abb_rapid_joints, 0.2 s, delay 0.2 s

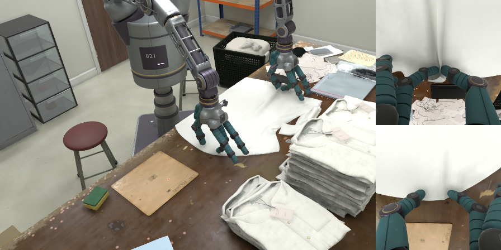R joints -35 95 -20 46 3 51 -14, 745 277 789, 1 -1 -100, 69 72 0, 69, tips 0 -56 232, 37 164 207, 0 41 234, -37 164 207. L joints 59 44 -7 107 -20 12 1, 294 707 784, 0 0 -100, -70 -71 0, 3, tips 0 21 226, 37 -143 223, 0 -10 225, -37 -145 221. Torso joints 228. Camera 1999 247 1851, -80 -4 -60, 2 99 -10
T_ROB_R: MoveAbsJ [-35.5,95.0,-19.9,45.5,3.3,50.8,-13.7], vmax, fine, tool0;
T_ROB_R: g_MoveTo 68.8;
T_ROB_R: Set_thumb [0.0,-56.0,231.8];
T_ROB_R: Set_index [36.8,164.2,206.6];
T_ROB_R: Set_middle [0.0,41.1,234.2];
T_ROB_R: Set_ring [-36.8,164.3,206.6];
T_ROB_L: MoveAbsJ [59.1,43.8,-7.2,107.1,-19.7,11.8,0.7], vmax, fine, tool0;
T_ROB_L: g_MoveTo 3.0;
T_ROB_L: Set_thumb [0.0,21.1,225.6];
T_ROB_L: Set_index [36.8,-143.3,223.3];
T_ROB_L: Set_middle [0.0,-10.2,224.9];
T_ROB_L: Set_ring [-36.8,-144.7,221.1];
Set_torso [228.0];

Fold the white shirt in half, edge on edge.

T_ROB_R: MoveAbsJ [-35.3,95.0,-19.8,46.2,3.4,49.7,-13.9], vmax, fine, tool0;
T_ROB_R: g_MoveTo 62.5;
T_ROB_R: Set_thumb [0.0,-54.9,231.9];
T_ROB_R: Set_index [36.9,164.6,206.8];
T_ROB_R: Set_middle [0.0,35.4,234.1];
T_ROB_R: Set_ring [-36.9,164.6,206.8];
T_ROB_L: MoveAbsJ [59.1,43.8,-7.3,107.2,-19.7,11.5,0.7], vmax, fine, tool0;
T_ROB_L: g_MoveTo 0.1;
T_ROB_L: Set_thumb [0.0,7.3,223.7];
T_ROB_L: Set_index [36.9,-135.8,228.1];
T_ROB_L: Set_middle [0.0,3.3,222.1];
T_ROB_L: Set_ring [-36.9,-126.6,231.4];
